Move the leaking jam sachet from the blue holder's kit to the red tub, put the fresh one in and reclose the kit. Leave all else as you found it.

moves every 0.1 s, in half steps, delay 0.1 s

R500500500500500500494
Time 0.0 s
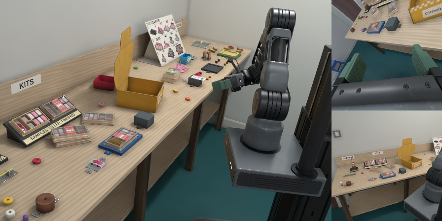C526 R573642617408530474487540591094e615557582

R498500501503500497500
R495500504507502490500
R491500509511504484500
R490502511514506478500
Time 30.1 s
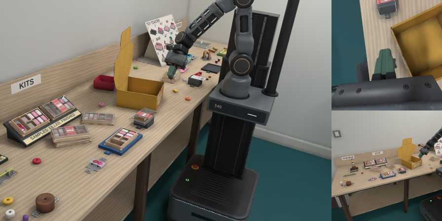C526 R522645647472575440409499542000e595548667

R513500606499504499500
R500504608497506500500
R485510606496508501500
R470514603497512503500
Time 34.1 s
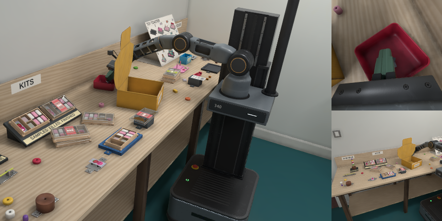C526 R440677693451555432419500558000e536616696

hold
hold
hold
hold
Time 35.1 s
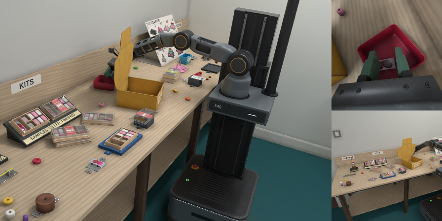C526 R443671697451554432419500558034e538608699

R555464578504504499500
R564476579504506499500
R578482564504506496500
R591482541507508493500
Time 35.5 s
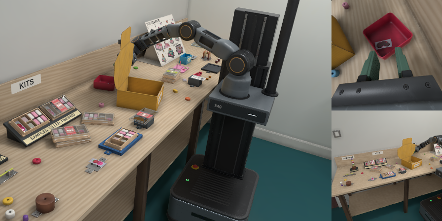C526 R456664713449557435421499562034e547596706

R597482510509508492500
R602482486509508492506
R603482474509508492500
R601482467509508492500
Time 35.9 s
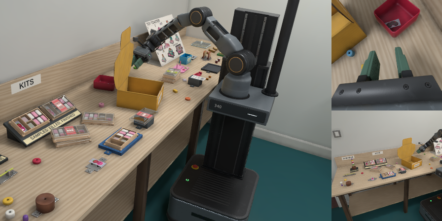C526 R478660714448563442426499567034e559575702

R596482456507508490500
R589482443507508490500
R578482428506508489500
R567480417503510489500
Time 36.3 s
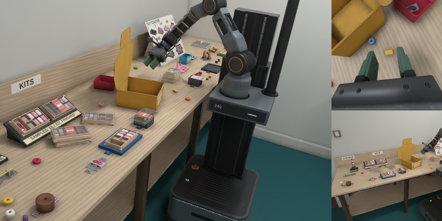C526 R498656704448569450430500572040e573559691

R553482411503512489500
R544484404504514490500
R532486398507514493500
R525486396509512495500
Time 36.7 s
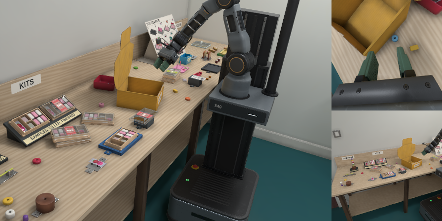C526 R510652684449575458438502578040e586550677

R514490396509512495500
R507494394509512497500
R499496394510512499500
R490498394508514500500
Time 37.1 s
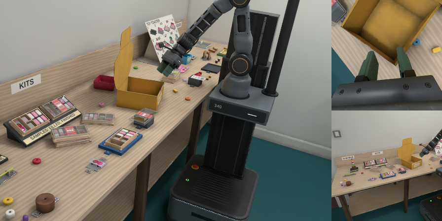C526 R512651661447579469446498584040e595548667

R486500395507518499500
R484502393506520500500
R482502393506522503500
R481504396507524504500
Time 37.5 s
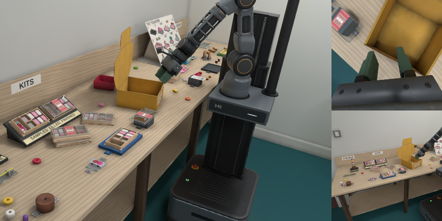C526 R510651638444581481458492591040e592548661

R483508395507528504500
R483512398506530506500
R481516399504532507500
R481520399503534509500
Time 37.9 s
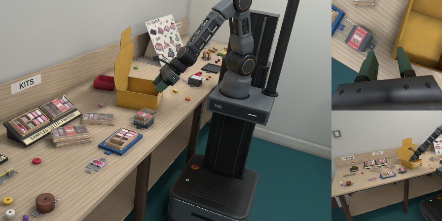C526 R506653616439579499480486597040e583553647

R483524403503536509500
R484528408501536510500
R483532409498534513500
R484534408497534514500
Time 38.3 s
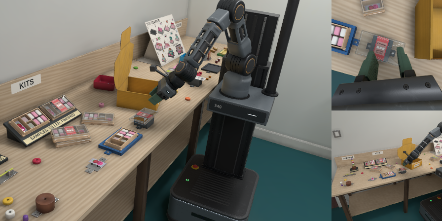C526 R502659595435574518508484598040e574565628

R483534406494534514500
R483534403490532512500
R483532406487526512500
R484530413487520512500
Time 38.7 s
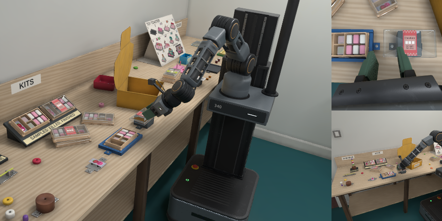C526 R498667574434569531534491594040e570583611

R486522433490512510500
R490514457493506507500
R495506477
hold
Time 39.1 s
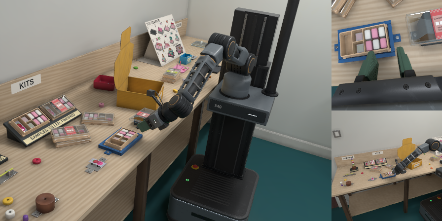C526 R496671561433567533543499590040e568594605

hold
R499498501
hold
hold
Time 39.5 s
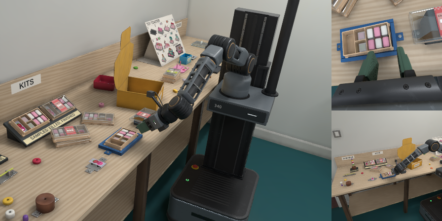C526 R496671561433567532542499591040e568593605

R499498501
hold
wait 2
B503500500
B512500500
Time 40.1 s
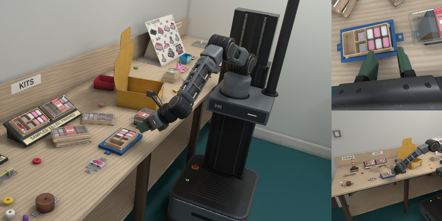C526 R495671561433567532542499591040e568593605

B525500500
R497502497 B538500500
B549500500
B556500500
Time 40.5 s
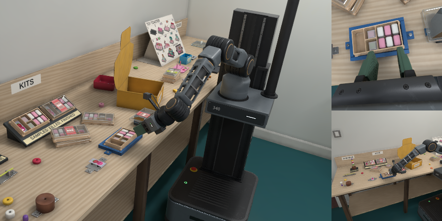C526 R490671549433567532542499591040e562593591

B561500500
B561500500
B560500500
B556500500
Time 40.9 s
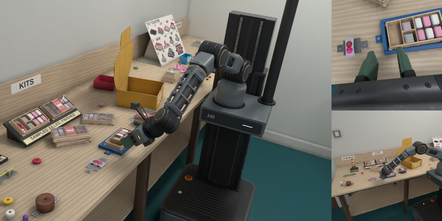C526 R480671525433567532542499591040e552593566

B548500500
B537500500
B525500500
B513500500
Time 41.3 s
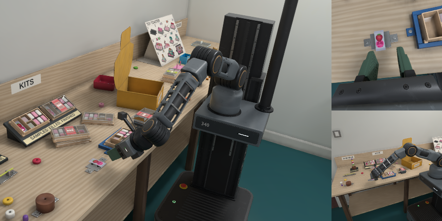C526 R473671506433567532542499591040e546593550

hold
hold
hold
hold
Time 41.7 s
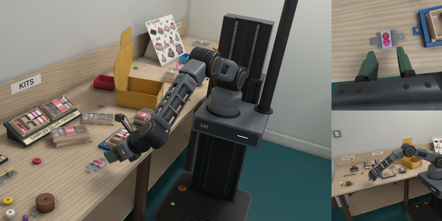C526 R472671505433567532542499591040e545593549

R484510507
R469522513499500499500
R460532519
R460532519499502499500
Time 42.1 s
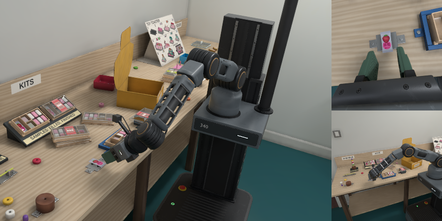C526 R469673506433567532542499591040e543595550

R469528513
R479524509499500499500
R489520505
R493516501
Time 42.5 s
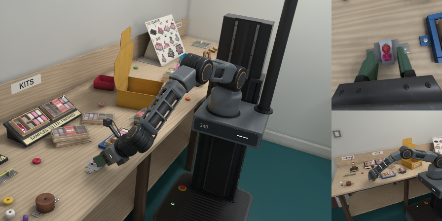C526 R462680509434568532543500590040e539601550

R496512501
hold
hold
R500500500500500500482
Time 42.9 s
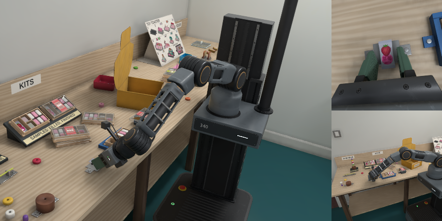C526 R461682510434568532543500590040e538603550

hold
hold
hold
hold
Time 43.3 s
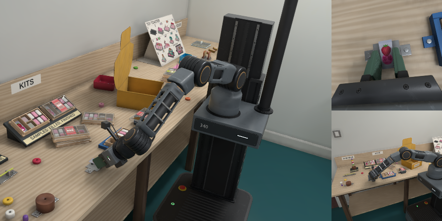C526 R461682510434568532543500590022e538603550

hold
hold
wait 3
R501500499
hold
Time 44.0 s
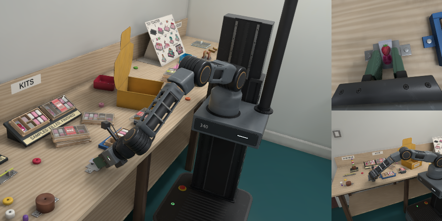C526 R461682510434568532543500590022e538603550

R501500499
hold
hold
R501484501
R503466506
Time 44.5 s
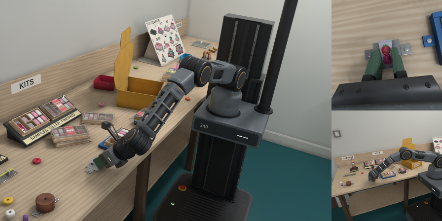C526 R461681510434568532543500590022e538602550

R504446516499500499500
R506438527497500494500
R512442547495498489500
R520458567493498484500
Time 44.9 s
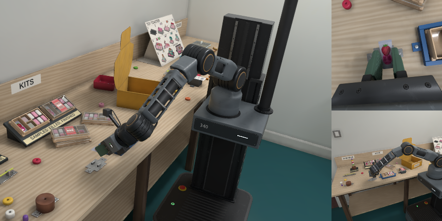C526 R463669516437572529542500591022e540588556

R523478583491500481500
R525496587492498480500
R525502584492498480500
R521502574492500483500
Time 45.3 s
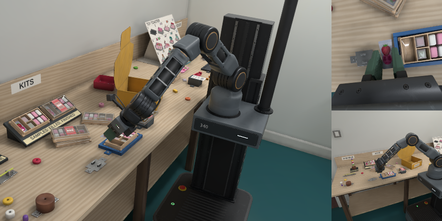C526 R468666534448582524541500591022e542573569

R516502557495500486500
R510502537497500491500
R505500517499500496500
hold
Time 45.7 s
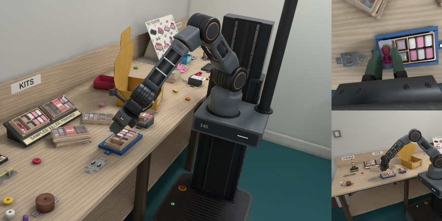C526 R471667543453586521541500591022e543569574

R501500501
hold
R500500500
hold
R500508500499500496500
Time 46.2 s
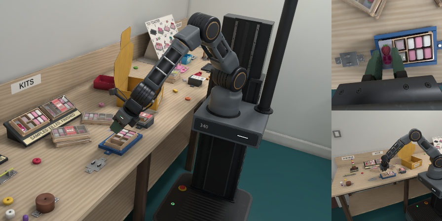C526 R471666543454586521541500591022e543568574

R501522499497500491500
R500530497496498490500
R500532497495498491500
R500528500496500493500
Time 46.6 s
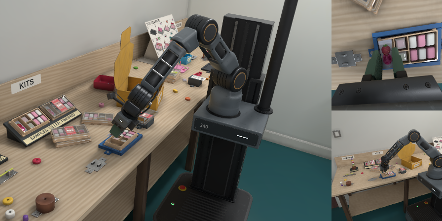C526 R471672543459590518540500592022e540571574

R500524500
R500520500499500499500
R500518500
R500512500500500500510
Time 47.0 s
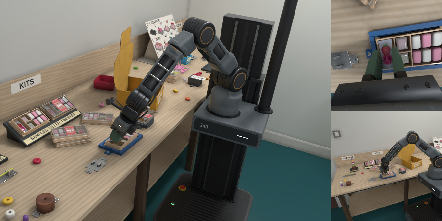C526 R471677543461591517540500591022e538573573

R500506500
hold
hold
hold
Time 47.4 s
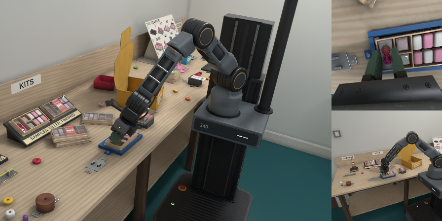C526 R471678543461591517540500591031e538574572

hold
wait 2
R500488500
R500476500501500501500
R500468500504500507500
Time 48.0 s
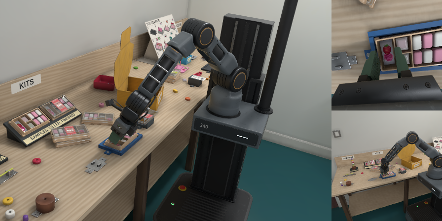C526 R471676543461590517540500591032e539572573

R497466500505500511500
R499470501505500511500
R499478501504500510500
R499488499
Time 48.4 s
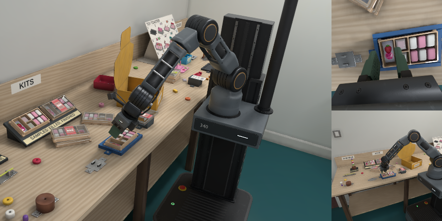C526 R471669543454587520540500592032e542569574

hold
R500500500
hold
R500500503500500500540
R505498514503492500540
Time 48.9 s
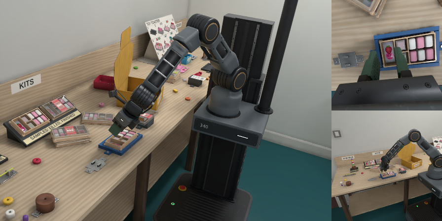C526 R471668543453586521540500592032e542569574

R511494526504484499540
R513492534504476499540
R516492540504470499540
R516492540506468500536
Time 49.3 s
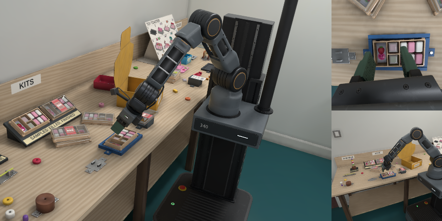C526 R474667550451586515524497597061e545564579

R516492537506466500500
R515492533504464499500
R515492533504464499500
R515494533504466499500
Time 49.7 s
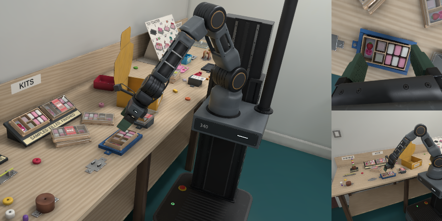C526 R477665558448585504497493600088e549559586

R513496531506466500500
R513496531504464502500
R515496530503466500500
R515496530500466497500
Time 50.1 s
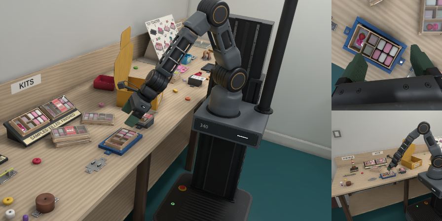C526 R480664565449585493470490595088e553555593

R513498529496466498500
R513498529492466500500
R515498527490468498500
R516498529492468500500
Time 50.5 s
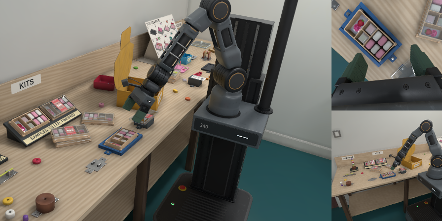C526 R483663571454585475447496585088e555553599

R518502533497466500500
R519502537499464501500
R520502542499464501500
R520502544499466501500
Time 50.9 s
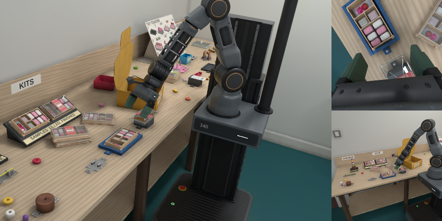C526 R488664579462584462426497567088e555552605

R523504547499466501500
R527504552497468500500
R527504554496472498500
R523504547494480497500
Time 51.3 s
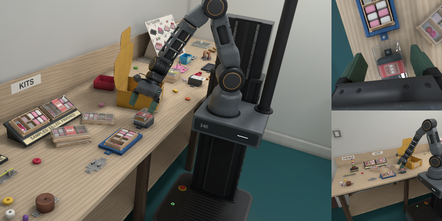C526 R493664590472583451412498548088e554553611

R516504534496488498500
R508502517497494500500
R503500506
hold
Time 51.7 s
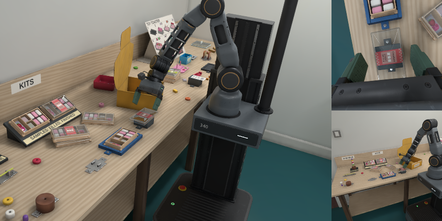C526 R496665595475582448409500542088e554553614

hold
R496518496501500499500
R496536493
R497540491
R499536496
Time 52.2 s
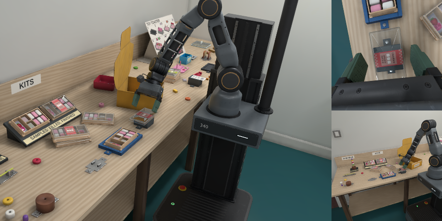C526 R495670593476582448409500542088e548556614

R499530499
R500524500
R500512500
R500504500
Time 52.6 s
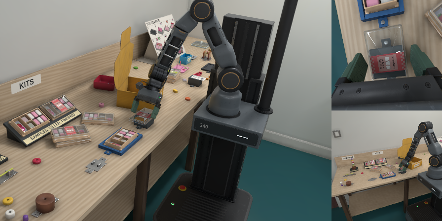C526 R495676593476582448409500542088e543558615

hold
R500500500501500501497
hold
hold
